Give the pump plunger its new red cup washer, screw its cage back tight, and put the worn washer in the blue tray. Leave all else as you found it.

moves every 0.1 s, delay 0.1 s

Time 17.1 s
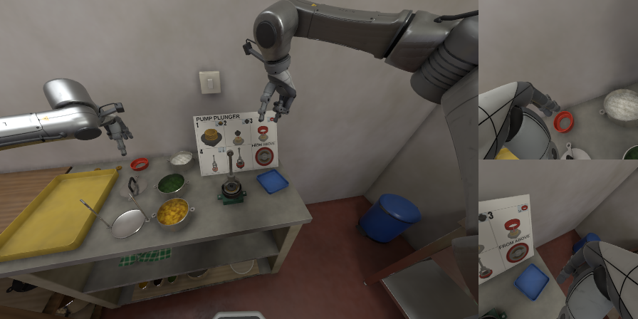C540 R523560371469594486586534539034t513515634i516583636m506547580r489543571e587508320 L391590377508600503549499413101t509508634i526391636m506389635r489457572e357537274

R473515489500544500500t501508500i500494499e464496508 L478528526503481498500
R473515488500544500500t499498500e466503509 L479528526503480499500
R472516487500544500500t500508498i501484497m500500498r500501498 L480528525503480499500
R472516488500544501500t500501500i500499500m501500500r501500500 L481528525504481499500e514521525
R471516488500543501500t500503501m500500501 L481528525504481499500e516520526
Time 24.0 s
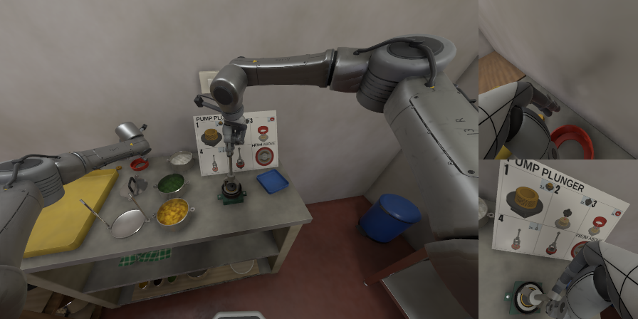C540 R493587363488594469536534587004t516535634i517563636m507548568r488547560e573517327 L363635412504597523598500482101t509508634i526391636m506389635r489457572e382568307

R503499497500532500500t499494500i499508499m500500502r500499503
R503499497500541500500t499492500i499513499m500500504r500499505
R503499496500548500500t499493500m500499504r500499506
R503500495500553500500i499505500m500499507r501499506
R502500495500556500500t500499500m500499506r501499505e482503502
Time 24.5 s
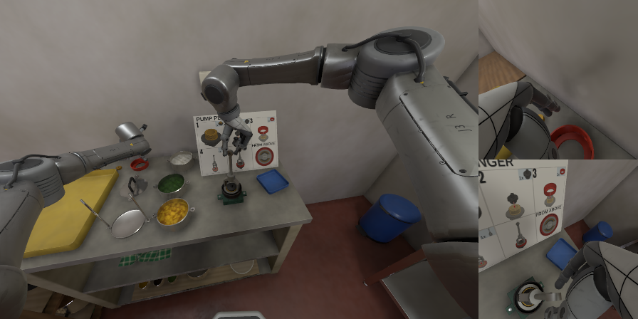C540 R494587362468594488588534534019t515526634i516576635m507547573r489545567e566516327 L363635412504597523598500482101t509508634i526391636m506389635r489457572e382568307

R501499495499556500500i500499500m500500502r500498504
R500499495499556500500t500501500m500500502
R500500495500556500500m500500502r500499501
R500500496500555500500i500499500
R499499497499555500500m500500502
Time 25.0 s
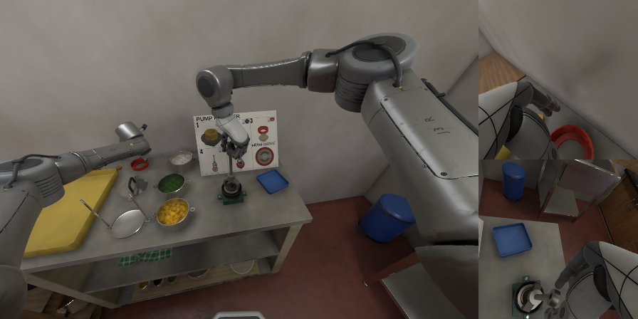C540 R494587361474594523572534439018t515527634i516575635m507547578r489543571e561518329 L363635412504597524598500482101t509508634i526391636m506389635r489457572e382568307

R497499497500555500500m500500502e497507502
R497500497500555500500
R498499498500547501500
R499499499500536501500
R500499499500524501500
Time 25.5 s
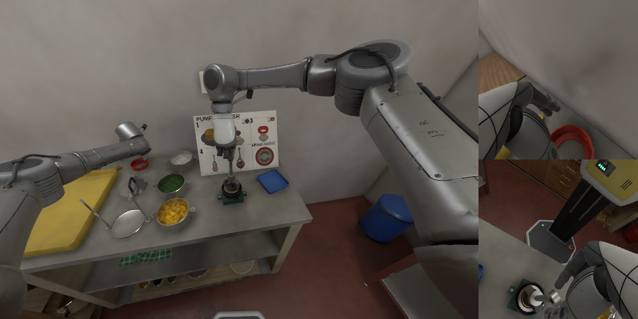C540 R493587361503594534495534406017t515527634i516575635m507547580r489543571e562520329 L363635412504597524598500482101t509508634i526391636m506389635r489457572e382568307

R500499499500515501500
R501499499500507501500
R501500499500502501500
hold
hold
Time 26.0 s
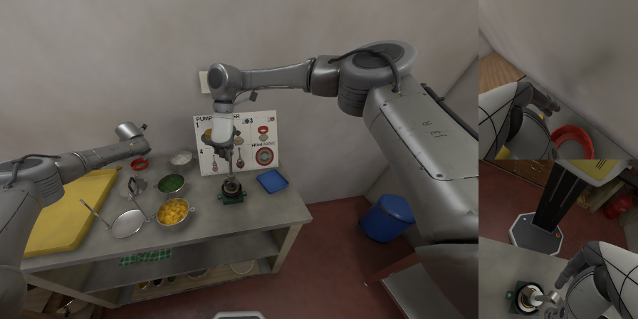C540 R493587361507594533481534408017t515527634i516575635m507547580r489543571e564520329 L363635412504597523598500482101t509508634i526391636m506389635r489457572e382568307

Rt500502500i500499500
R501498499500499500500t501505500i500495500
R502498499501497500500t501505500
R502499498501496500500t501505500i500495500
R502499498500494500500t501504500i500495500
R502499499500490500500t500504500i500495500
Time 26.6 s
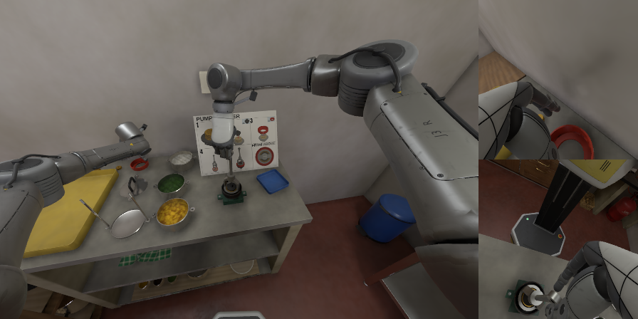C540 R493587361505594534487534407008t516534634i517569636m507547580r489543571e564520329 L363635412504597523598500482101t509508634i526391636m506389635r489457572e382568307

R502499499500483500500t501504500i501495500
R502499499500476500500t501504500i501495500
R503499499500467500500t500499500i501495500e491499500
R504499499500459500500t501512496i502488496m500500499r500500499
R504499499500453500500t503524491i504477490m500500497r500500497
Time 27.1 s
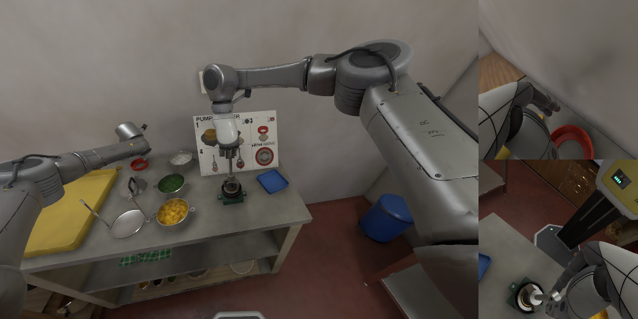C540 R493587361486594531536534413003t516536634i517563636m507547580r489543571e561519329 L363635412504597524598500482101t509508634i526391636m506389635r489457572e382568307

R504499501501449500500t504533485i506470484m500500496r500500497
R504499502501447499500t504532485r500500497
R504498502501447499500t504533485i505473486m500500497r500500497
R503499503501448500500t504533485i505476488m500500497r500500497
R502499503501448500500t503530487i504479490m500500497r500500497e506493497
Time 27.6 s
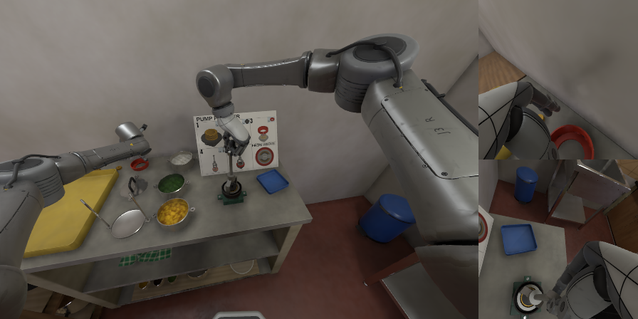C540 R494587362467594506593534483000t517539634i518558633m507547574r489543566e562517328 L363635413504597524598500482101t509508634i526391636m506389635r489457572e382568307

R501500503501447500500t503527489i504482492m500500497r500501497
R500500502500447501500t502524490i503484493m500500497r500501497
R499500502500447501500t502525489i503483492m500500497
R499500502500447501500t503527488i504481491m500500497r500501498
R498500501500448501500t503529487i504479490m500501497
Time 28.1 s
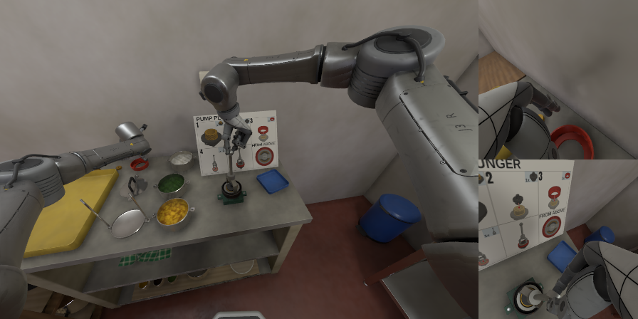C540 R494586363478594475563533570000t517539634i518558634m507547570r489545562e569515327 L363635413504597524598500482101t509508634i526391636m506389635r489457572e382568307

R498500500500448501500t503529487r500501499
R498500499499447502500t503529487r500502499
R497500499499447502500t503529487e514516503
R497500498499448501500t503528487
R497500497499449501500t503528487
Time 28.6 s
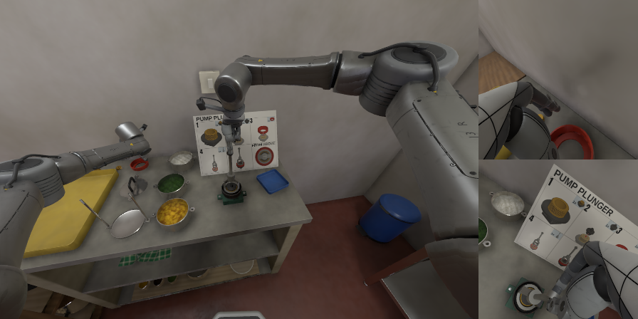C540 R493586363511594468475534591000t517539634i518558634m507548568r489547560e577521328 L363635412504597523598500482101t509508634i526391636m506389635r489457572e382568307

R498500497499457501500t503528487i503480490
R499501497499467501500t503527488
R500501497498477501500t503527488
R500501497498486500500t504528488i502479490
R500501496498494500500t504528487
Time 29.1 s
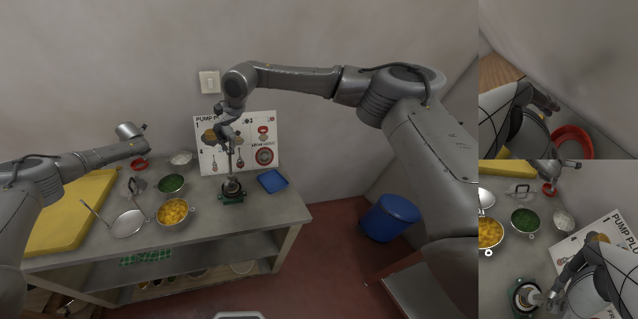C540 R492586363526594479429533563000t517539634i520558634m507548568r489547560e579528329 L363635412504597523598500482101t509508634i526391636m506389635r489457572e382568307

Rt504529487
Rt504528487i504480490
Rt504528488i504480491
Rt503521492i503485494
Rt501507498i501495498
R502501498499502499500t500499500i500501500
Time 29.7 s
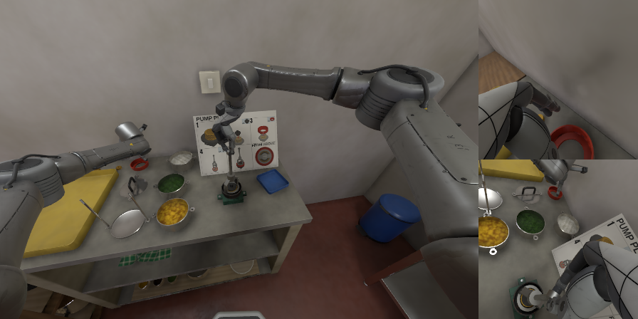C540 R492586363525594479428533561000t517539634i518558634m507548568r489547560e579528329 L363635412504597524598500482101t509508634i526391636m506389635r489457572e382568307

R502501498499505499500
R501500499499508500500i499502500
R502500499499515500500t500500499i499502500
R503500499500524500500t500498499i499505500
R504500499500534500500t499493499i499511501m500500502r500498503
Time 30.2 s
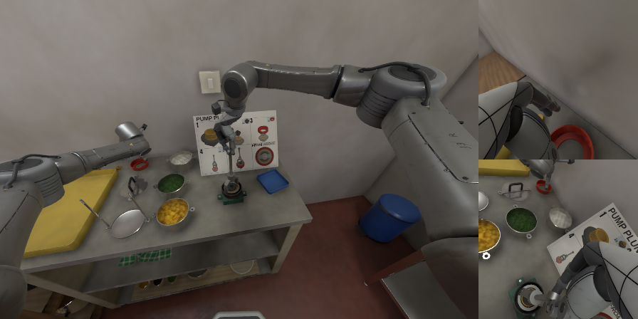C540 R493586363520594473445534576002t516536634i518560633m507548568r489547560e579526329 L363635412504597523598500482101t509508634i526391636m506389635r489457572e382568307

R504500499500543500500t498489500i498518502m500500505r500497507e491483497
R505499500500549500500t499492501i499517502m500497506r500497507
R505498499500553500500t499497501i499506501m499499507r500499506
R505499498500555500500i500498500m499500507r500500504
R504499497500556499500i500496500r500500503
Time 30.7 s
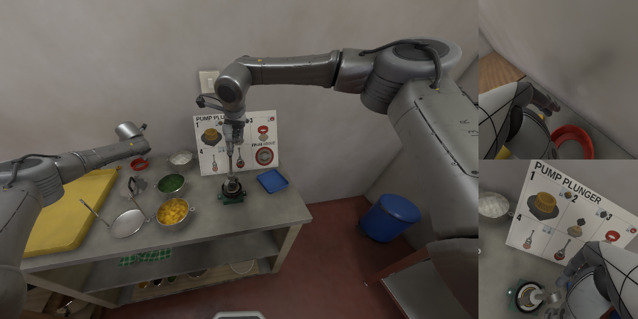C540 R494586363489594468529534589019t515527634i516577635m507546577r489544569e574517327 L363634412504597524598500482101t509508634i526391636m506389635r489457572e382568307

R503499496500556499500
R503499495500556499500
R503499495500555500500m500500501r500500501e479499502
R502499495499555500500e480501502
R501499494499555500500
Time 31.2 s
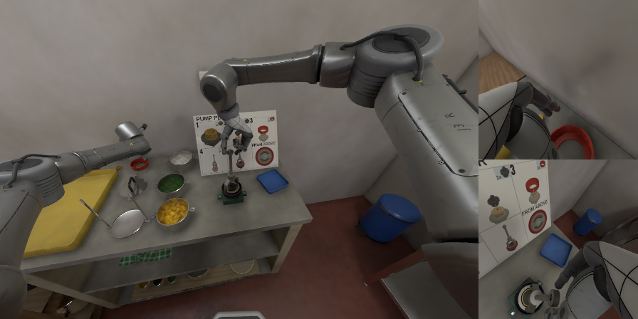C540 R494586362466594494592535517018t515527634i516575635m507547580r489544571e565515327 L363635412504597524598500482101t509508634i526391636m506389635r489457572e382568307

R500500494499555500500
R499500495499556500500
R498500495499556500500
R498499496500555500500
R498499497500555501500
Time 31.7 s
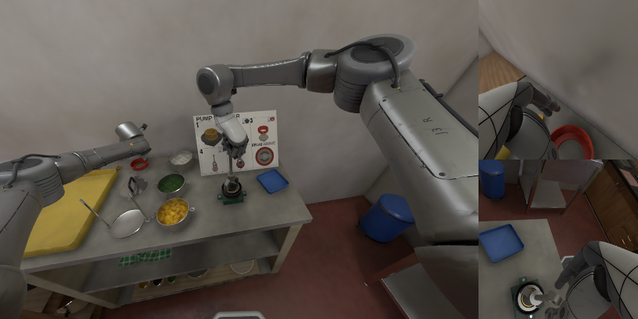C540 R494586361479594527560534428018t515527634i516575635m507547580r489544572e561518329 L363635412504597523598500482101t509508634i526391636m506389635r489457572e382568307

R497499497500555501500e501505502
R497499498499556501500
R497499499500556501500
R497500500500556501500
R497499501500555502500
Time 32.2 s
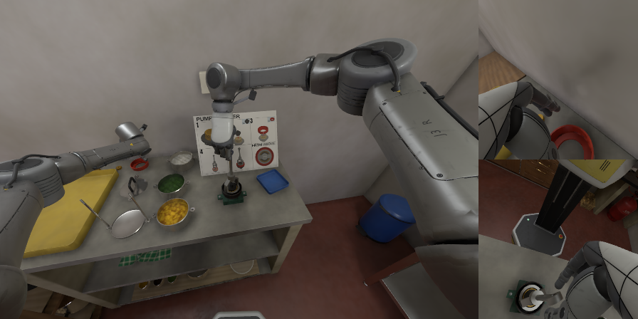C540 R493587361515594532465535413018t515527634i516575635m507547580r489544572e564519329 L363635412504597523598500482101t509508634i526391636m506389635r489457572e382568307

R498499501501555502500
R499498502501556502500e512486494
R499498502500556502500
R500498502500555502500
R501499503501553501500
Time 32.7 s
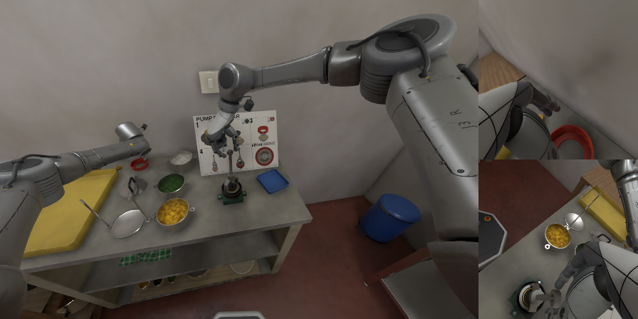C540 R492586362535594504407535489018t515527634i516575635m507547580r489544572e570510325 L363635412504597524598500482101t509508634i526391636m506389635r489457572e382568307

R501499503501546501500
R501499502501535501500
R502499500501523501500
R502498500501514501500
R502499499501507500500
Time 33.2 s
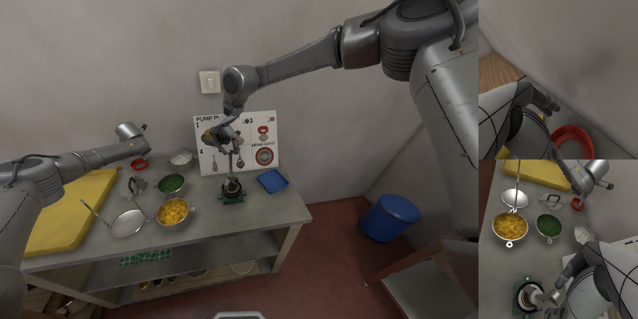C540 R493586362531594484417534543018t515527634i516575635m507547580r489544572e569500320 L363635412504597523598500482101t509508634i526391636m506389635r489457572e382568307

R501499499
hold
R501499499
Rt500502500i500498500
Rt501505500i500495500
R501499499500499501500t501505500
R501499499500497501500t501505500i500495500
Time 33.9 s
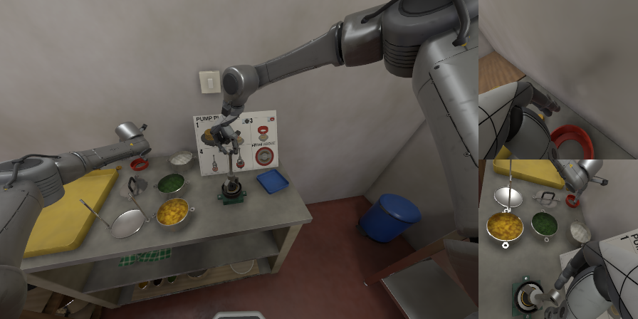C540 R492586363530594484417534545013t515530634i516572636m507547580r489544572e569500320 L363635412504597523598500482101t509508634i526391636m506389635r489457572e382568307

R501499499500496500500t500504500i500495500
R501499498500494500500t500504500i500495500
R500499498500489500500t501504500i501494500
R500499498500482500500t501504500i501494500
R501500497500475500500t500501500i500498500
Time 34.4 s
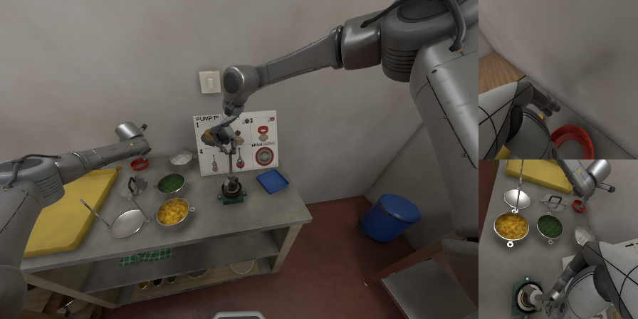C540 R492586363532594489412534532004t516536635i517564636m507547580r489544572e570504322 L363635412504597524598500482101t509508634i526391636m506389635r489457572e382568307

R501499496500466500500t501513496i502488495m500500499r500500498
R501500495499458500500t503525490i505476489m500500496r500500497
R502500495499452500500t504531486i506470485r500500497
R502499495500447500500t503530486i501471485m500500497r500500497
R503499495500445500500t503529487i497473486m500500497r500500497
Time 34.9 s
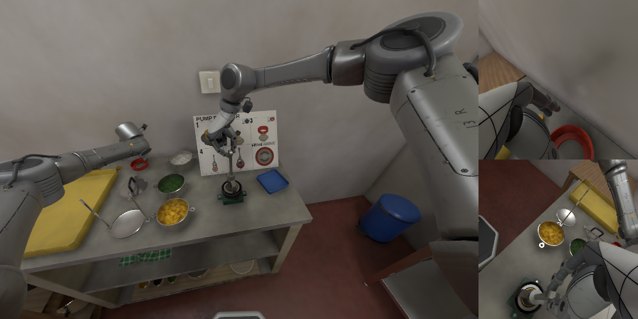C540 R492586362531594514414534462000t517540633i523559634m507547576r489544568e570515327 L363635412504597523598500482101t509508634i526391636m506389635r489457572e382568306

R504500496500445499500t504531485i502475487m500500497r500500497
R505500496501445499500t505532485i504476488m500500497r500500497
R505500497501445499500t505530486i504477488m500500497r500501497
R505500498501445499500t504529487i503478489m500500497r500501497
R505500500502445499500t504528487i504479490m500500497r500501497e484498500
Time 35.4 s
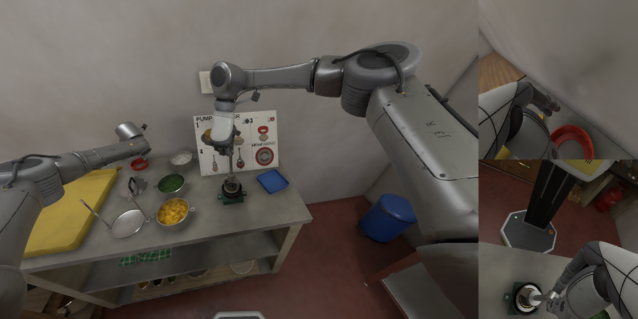C540 R493586361502594533491533406000t517539634i518557634m507547572r489544563e564521329 L363635412504597524598500482101t509508634i526391636m506389635r489457572e382568307

R505500500502445499500t504528487i503480490m500501497r500501498
R505500501502445499500t504527488
R504500502502445499500t504527488i503481491m500501498r500502499
R504500502502445499500t505528488
R503500503502445500500
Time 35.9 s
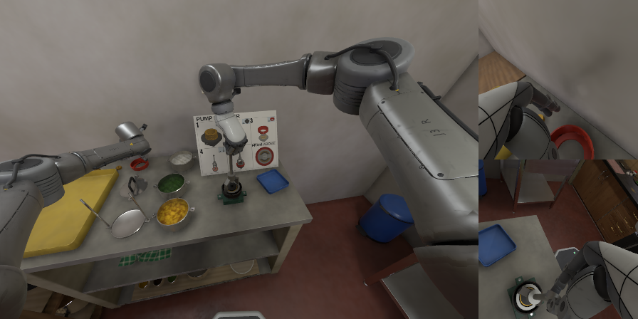C540 R494586362471594518577534446000t517538634i519557634m507548568r489547560e561518329 L363635413504597524598500482101t509508634i526391636m506389635r489457572e382568307

R502500503501445501500
R501500503501445501500t505527488e508494498
R500500502502445501500
R499500502501445501500t505528487i504482491
R498500502501445501500
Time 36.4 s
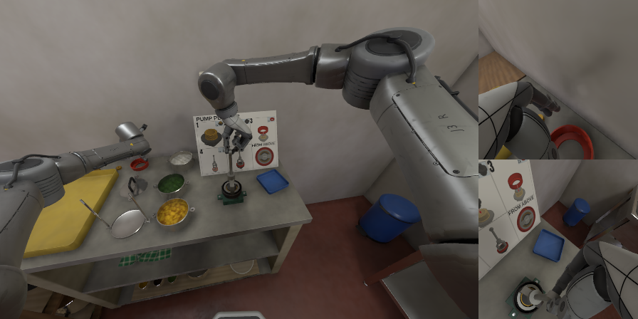C540 R494586362470594485585534541000t517538634i518557634m507548567r489547560e567515327 L363635412504597523598500482101t509508634i526391636m506389635r489457572e382568307

R498500502501445501500
R497500500500445501500t505529487i504480491
R497500499500445501500t505531485i504478489
R497500499500444502500t505532485
R497500498499444502500t505531485i504477489
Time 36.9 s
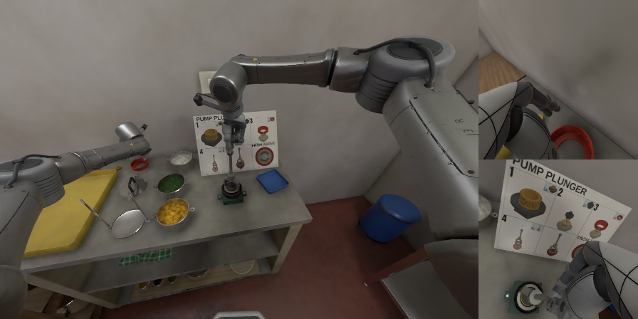C540 R493586363499594466507534594000t517539634i519558634m507548567r489547560e576520328 L363635412504597523598500482101t509508634i526391636m506389635r489457572e382568307

R497501497499447501500e508520504
R498501497499455501500
R498500497499465501500t505530486i503478489
R499501497499477501500
R501501497499486500500
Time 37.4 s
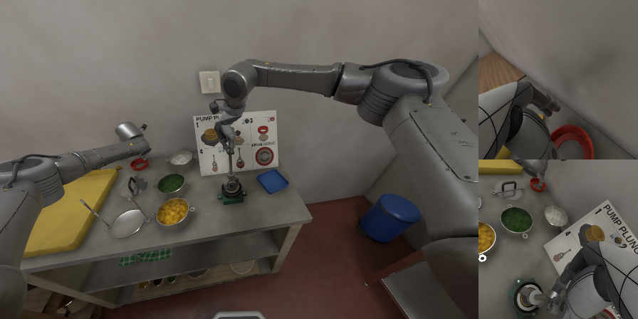C540 R492586363524594476434533568000t517539634i519558634m507548567r489547560e579528329 L363635412504597524598500482101t509508634i526391636m506389635r489457572e382568307

R501501498499493500500
Ri503479490
hold
R501500498
Rt504522491i503485493
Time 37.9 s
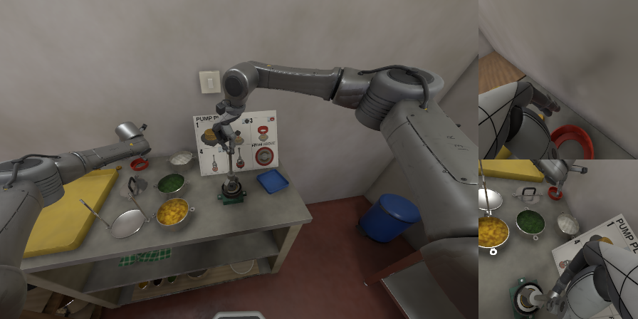C540 R492586363525594479428533561000t517539634i518558634m507548567r489547560e580529329 L363635412504597524598500482101t509508634i526391636m506389635r489457572e382568307

Rt501508498i501495498
R501500498499502499500t500499500i500501500
R501500498499505499500
R501500499500508500500t500500499
R502500499500515500500t500501499i500502500
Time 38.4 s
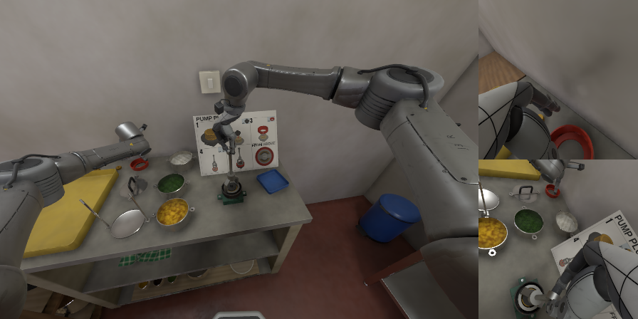C540 R492586363524594476433534566001t516536634i518558633m507548567r489547560e579528329 L363635412504597523598500482101t509508634i526391636m506389635r489457572e382568307

R503500499500523500500t500499499i499505500
R503500499500533499500t499494500i499511502m500499503r500498503
R504500500500542499500t498490500i498517502m500499504r500497507
R505499500500549500500t499492501i498517502m500499508r500497507e489482497
R505498499500553500500t499497501i499506501m500501505r500499506
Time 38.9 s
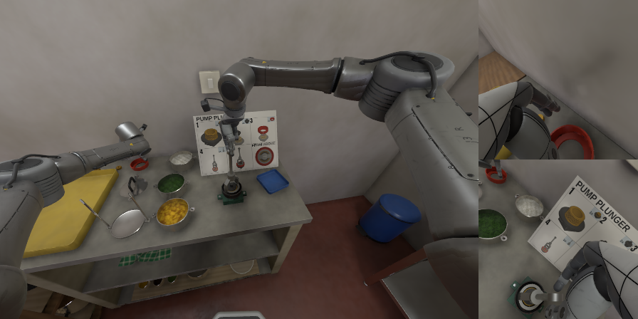C540 R493586363503594465490535593018t515527634i516576635m507547572r489544566e577520328 L363635412504597523598500482101t509508634i526391636m506389635r489457572e382568307

R505498498500555500500i500499500m500500507r500500504
R504499497500556499500m500500505r500500503
R503499496500556499500m500499504
R503499496500555499500m500500502
R503499495500555499500
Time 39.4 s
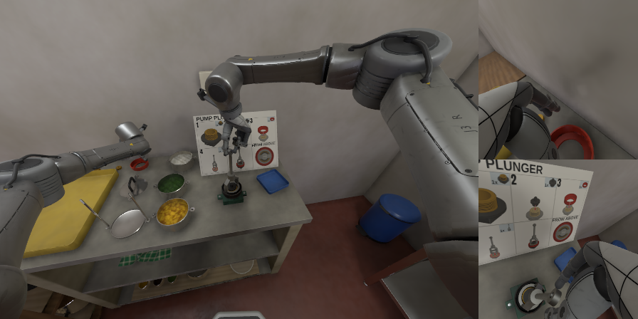C540 R494586362471594480577535554018t515527635i516575635m507547580r489544571e568515327 L363635412504597523598500482101t509508634i526391636m506389635r489457572e382568307

R502499495500555499500
R501499495499556500500e482505503
R500499494499556500500e485506503
R499499495499555500500e488508503
R498500495499555500500
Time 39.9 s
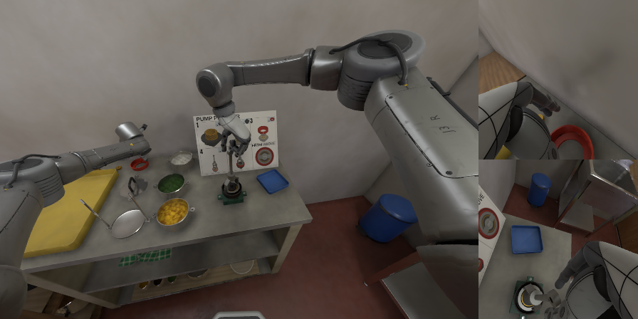C540 R494586362469594515584534459018t515527635i516575635m507547580r489544571e561517328 L363635412504597524598500482101t509508634i526391636m506389635r489457572e382568307

R498500496500556500500
R498499496500556501500
R497499497500555501500
R497499498499555501500
R497500499499555501500e507502500
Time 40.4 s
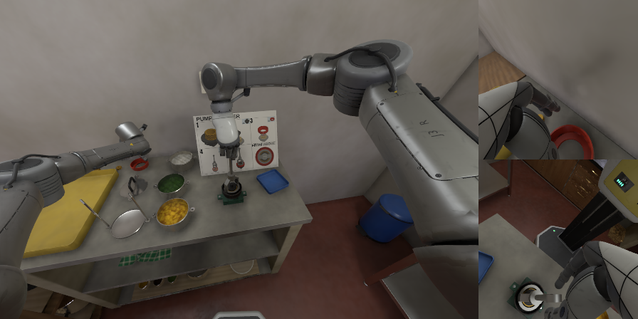C540 R493586361499594534505534406018t515527635i516575635m507547580r489544571e562520329 L363635412504597524598500482101t509508634i526391636m506389635r489457572e382568307

R497499500500556501500
R497498501501556501500
R498499502501555502500
R499499502500555502500
R499499502500556502500
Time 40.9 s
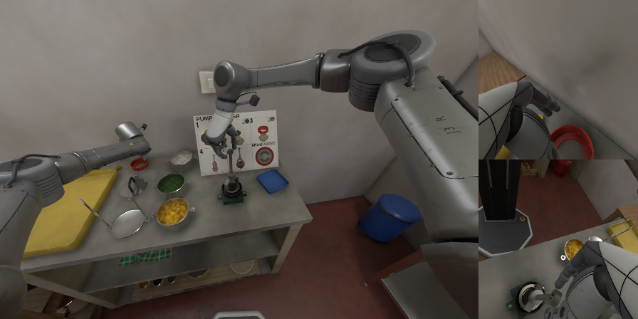C540 R492586362530594517420535451018t515527635i516575635m507547580r489544571e569515327 L363635412504597524598500482101t509508634i526391636m506389635r489457572e382568307

R500499503501556501500
R501498503501554501500
R501498502501545502500
R501498502501534501500
R502499501501524501500
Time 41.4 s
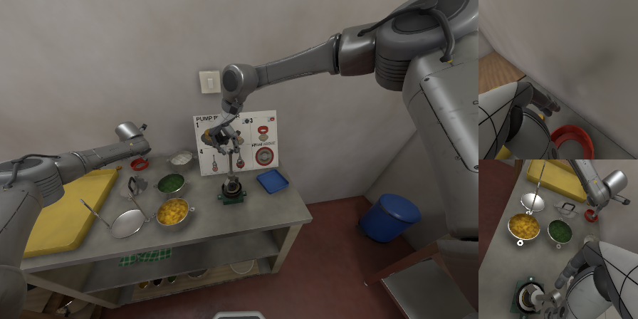C540 R492586362532594487412535533018t515527635i516575635m507547580r489544571e570504322 L363635412504597524598500482101t509508634i526391636m506389635r489457572e382568307

R502499500501515501500
hold
R501499499500501500500
hold
hold
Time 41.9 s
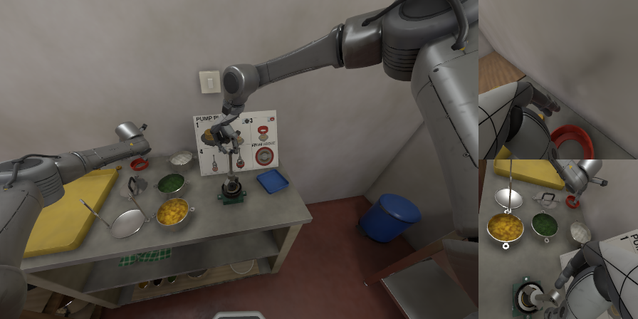C540 R492586363530594483417534545018t515527635i516575635m507547580r489544571e570501321 L363635412504597523598500482101t509508634i526391636m506389635r489457572e382568307

Rt501503499i500499500
R501499498501499500500t501506500i500496500
R501498498501498500500
R501498498500497500500t501504500i500496500
R501499498500493500500t501505500i500496500
R501500498500489500500t501505500i500496500
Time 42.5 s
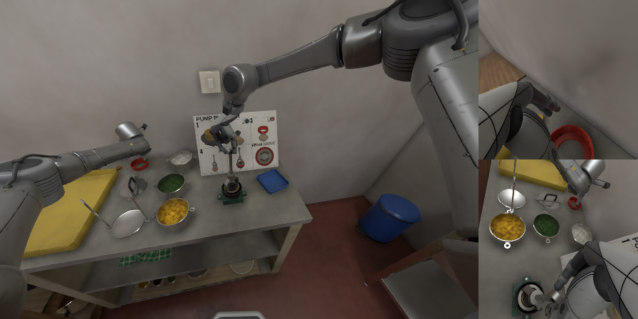C540 R492586362531594486415534539008t516534634i517570635m507547580r489544571e570502321 L363635412504597524598500482101t509508634i526391636m506389635r489457572e382568307

R501499498500483500500i500495500
R501499497500476500500i500495500
R500499497500467500500t500499500i500495500
R501500496500458500500t501507498i501494498
R502500496500452500500t502520493i503482493m500500497r500500498
